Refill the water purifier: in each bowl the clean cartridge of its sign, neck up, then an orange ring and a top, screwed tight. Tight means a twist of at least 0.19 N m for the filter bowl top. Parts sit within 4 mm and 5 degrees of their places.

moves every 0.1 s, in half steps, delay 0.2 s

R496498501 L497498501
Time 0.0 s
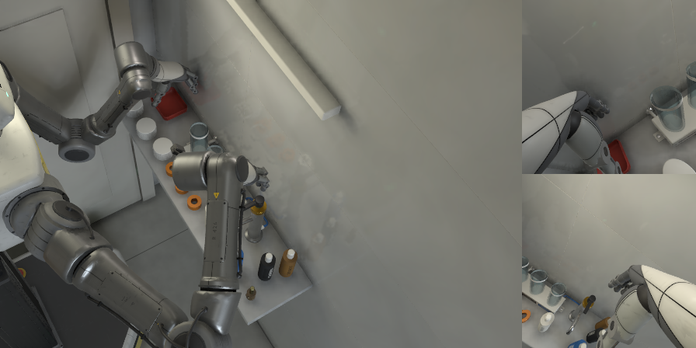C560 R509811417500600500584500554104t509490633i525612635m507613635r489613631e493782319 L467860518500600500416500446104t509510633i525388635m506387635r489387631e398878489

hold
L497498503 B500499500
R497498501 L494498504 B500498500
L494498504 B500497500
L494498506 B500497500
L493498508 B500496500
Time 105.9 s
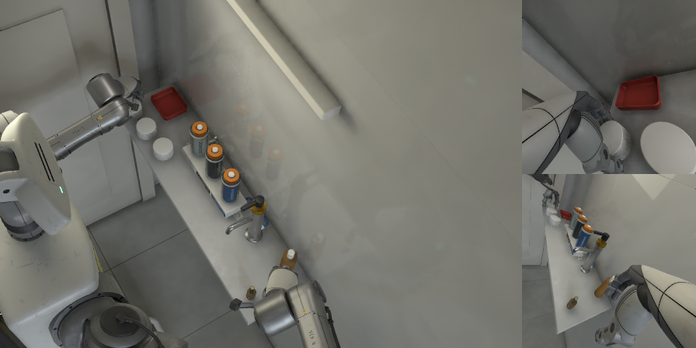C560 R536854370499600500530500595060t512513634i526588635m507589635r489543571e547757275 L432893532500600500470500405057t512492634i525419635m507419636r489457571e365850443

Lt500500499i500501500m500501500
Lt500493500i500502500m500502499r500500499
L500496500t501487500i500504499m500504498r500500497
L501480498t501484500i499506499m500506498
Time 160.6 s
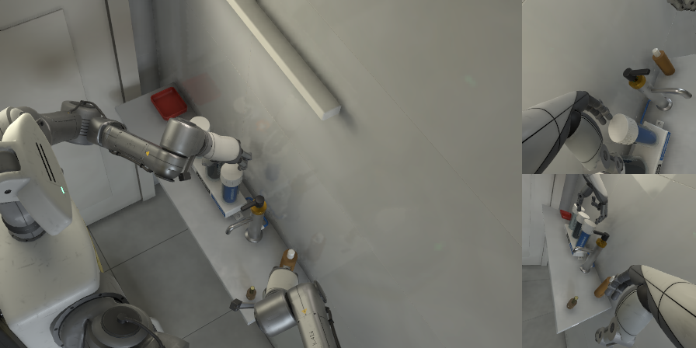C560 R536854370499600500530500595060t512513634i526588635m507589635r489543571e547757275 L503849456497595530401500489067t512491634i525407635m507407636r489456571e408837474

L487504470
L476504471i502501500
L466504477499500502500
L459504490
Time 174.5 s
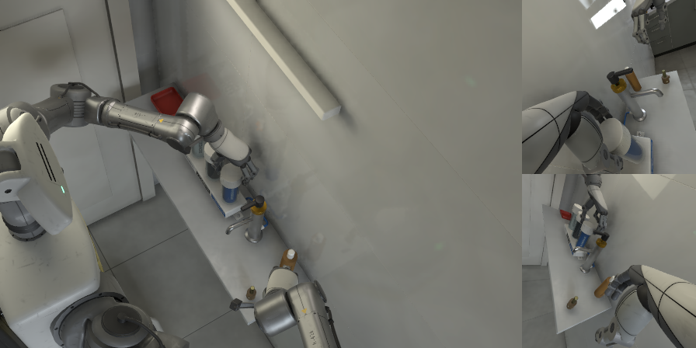C560 R536854370499600500530500595060t512513634i526588635m507589635r489543571e547757275 L509858455500600499402500518068t512492634i525407635m507408635r489456565e402832480

L499500497502414501500t500499500r500500504
L498498499502414501500
L498500499502414501500
L498498499502432501500
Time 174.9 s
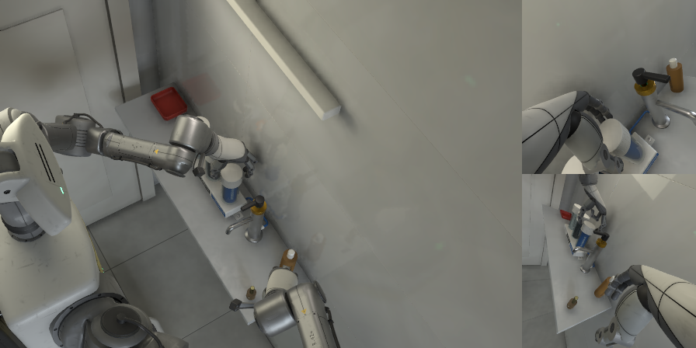C560 R536854370499600500530500595060t512513634i526588635m507589635r489543571e547757275 L509858455500600499409500459068t512491634i526407636m507407635r489457571e407844464

L499498497502464501500
hold
L496498501502498501500
hold
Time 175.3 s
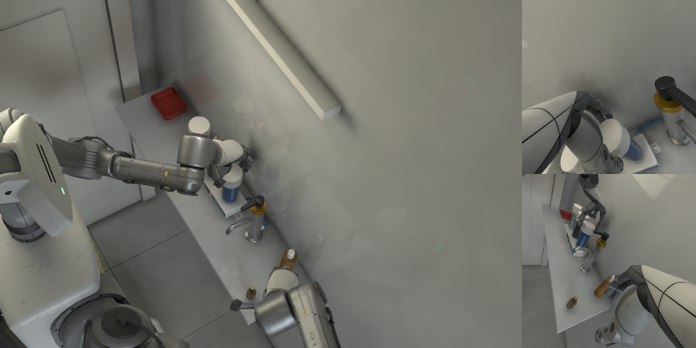C560 R536854370499600500530500595060t512513634i526588635m507589635r489543571e547757275 L509858455500600500425500434068t512491634i526407636m507407635r489456571e413848456

hold
L498500499500502500500t500497500i500503500m500504500
Lt501496500i500505500m500505500
Lt501496500i500505500m500505500
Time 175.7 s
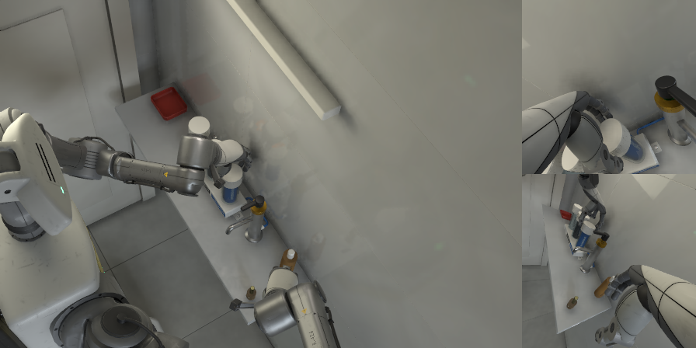C560 R536854370499600500530500595060t512513634i526588635m507589635r489543571e547757275 L509858455500600500425500434066t512490634i526408636m507408635r489456571e413848455

L497498501t501496500i500505500m500505500
Lt501496500i500505500m500505500
Lt501496500i500505500m500501500
Lt500499500i500501500m500501500
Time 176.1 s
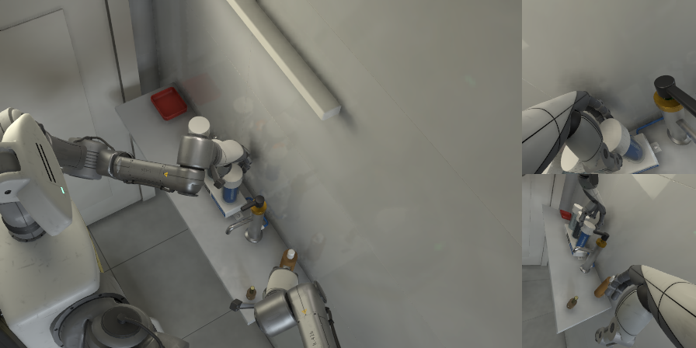C560 R536854370499600500530500595060t512513634i526588635m507589635r489543571e547757275 L509858455500600500425500434055t513485634i526414636m507414636r489456571e413848456

L496498501500506500500t500490499i499504500m500505499r500500499
L496498501500528500500t501480497i499509499m500511498r500500497
L497498501500552500500t502474495i499513498m500513496
L497498501498572499500t501476495r500500497
L497498501498582499500t502474495i499516498m500514497r500500497e460452584
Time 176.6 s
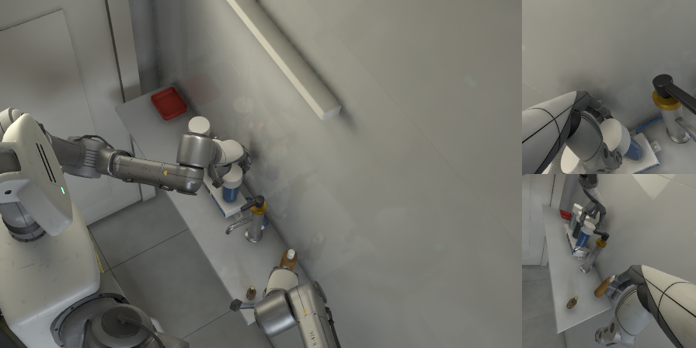C560 R536854370499600500530500595060t512513634i526588635m507589635r489543571e547757275 L509858455500600501418500443052t513483634i525415636m506415636r489456569e410846460

L498498499499580497500t502474495r500500497
L499498497499572497500t501474495r500500497
L499496491496548499500t501474495i499516497r500499497
Lt501475495i500517497m503509498r500499497
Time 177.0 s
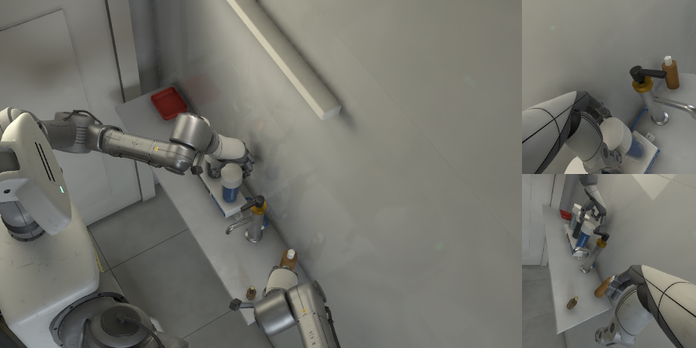C560 R536854370499600500530500595060t512513634i526588635m507589635r489543571e547757275 L509858456500600501400500491049t513482634i525415636m504419635r489456565e403837475

Lt500476495i500518497m503507498r500499497
Lt500476495r500499498
Lt500482496i500513498m501505498
L498498482498508499500t500494499i500505499m501502499r500500501
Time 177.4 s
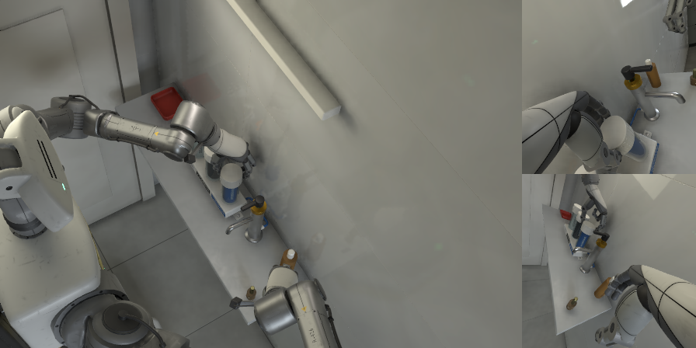C560 R536854371499600500530500595060t512513634i526588635m507589635r489543571e547757274 L509858457500600501400500504047t513481634i524414636m504421635r489455561e402835477

Lt500501500i500499500m501500500
Lm501500500r500501501
Lt500499500i500499500m500501500
L498498493t500499500m500501500
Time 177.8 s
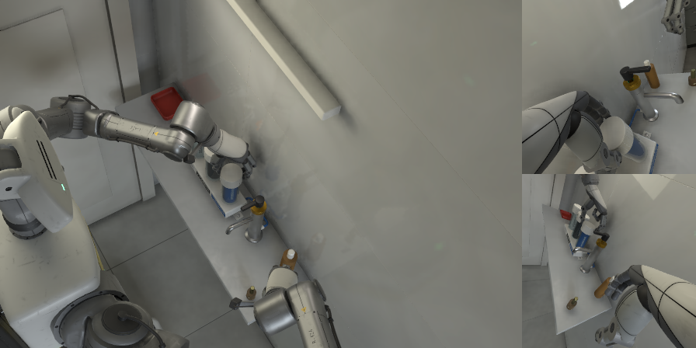C560 R536854370500600500530500595060t512513634i526588635m507589635r489543571e547757274 L509858456501600500400501506053t513484634i524413636m504418635r489455562e402835478

L498496495500502500500t500500499i500497500m500500499
L496482494t499504500i500494500m501493499r500500503
L492462493500498500500t499508500i501491500m502488499r500501506
L481438489500494500500t498510500i501490500m503484499r500501506
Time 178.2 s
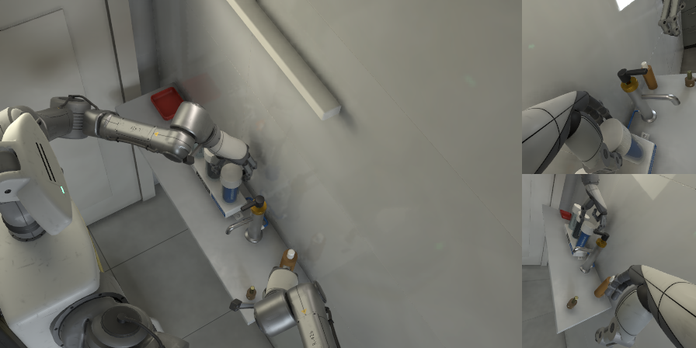C560 R536854370499600500530500595060t512513634i526588635m507589635r489543571e547757274 L509858455500600500400500508057t513486634i524411636m504415635r489456562e402834478

L468420482500488500500t498510500i501490500m502488500r500500505
L454412473500486500500t499506500m501495501r500500503
L445416468499484502500i500498500r500500502
L449436470499486502500i500502500
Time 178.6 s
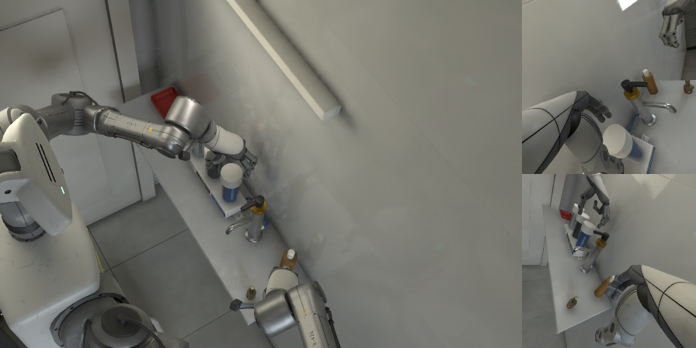C560 R536854370499600500530500595060t512513634i526588635m507589635r489543571e547757274 L504845452501600500400501502084t511498634i525398636m507398635r489456570e404832480

L460454475e515504495
L467466478500494500500e532558426
L472484482e536588379
L477506486499496502500e525580375
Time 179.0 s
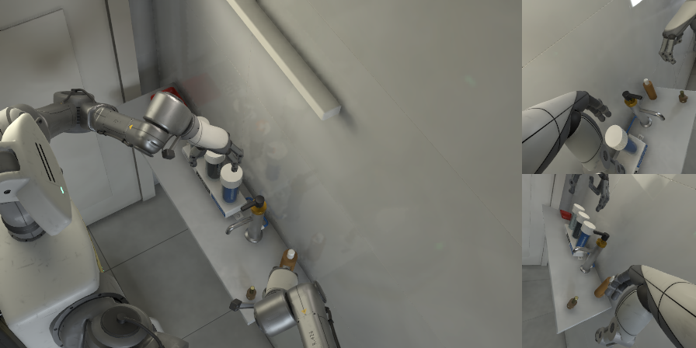C560 R536854370499600500530500595060t512513634i526588635m507589635r489543571e547757275 L495833447501600500400501495084t510499634i525399636m507399636r489457571e407836476

L486512493e512544424
hold
hold
hold
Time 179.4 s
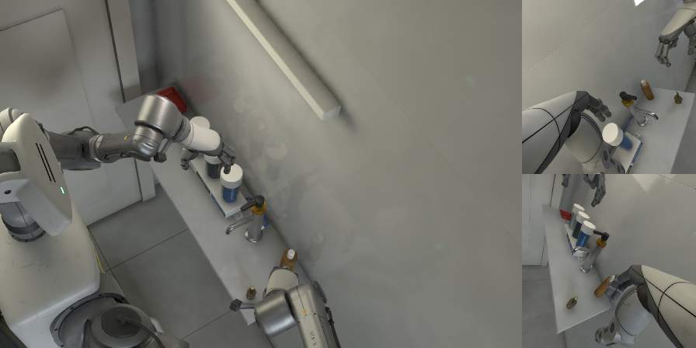C560 R536854370499600500530500595060t512513634i526588635m507589635r489543571e547757275 L492833444501600500400501492084t510499634i525399636m507399636r489457571e410847459

hold
hold
hold
hold
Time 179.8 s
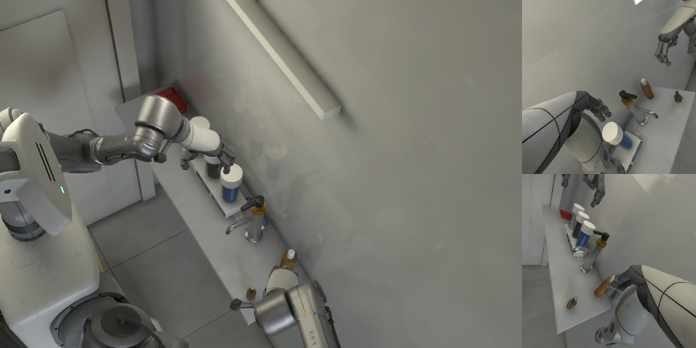C560 R536854370499600500530500595060t512513634i526588635m507589635r489543571e547757275 L492833445500600500400500492084t510499634i525399636m507399636r489457571e410847459

hold
hold
hold
hold
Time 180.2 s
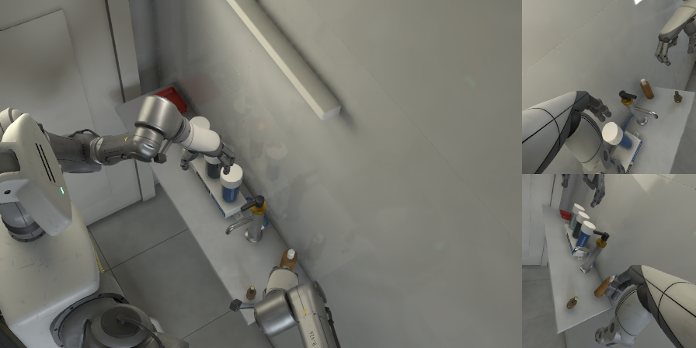C560 R536854370499600500530500595060t512513634i526588635m507589635r489543571e547757275 L492833444500600500400500492084t510499634i525399636m507399636r489457571e410847459

hold
hold
hold
hold
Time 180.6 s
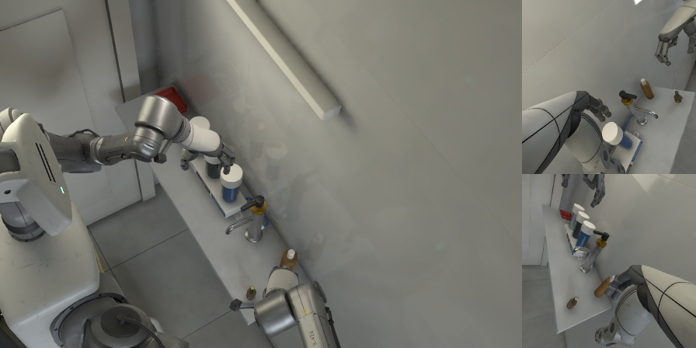C560 R536854370499600500530500595060t512513634i526588635m507589635r489543571e547757275 L492833444500600500400500492084t510499634i525399636m507399636r489457571e410847459

done
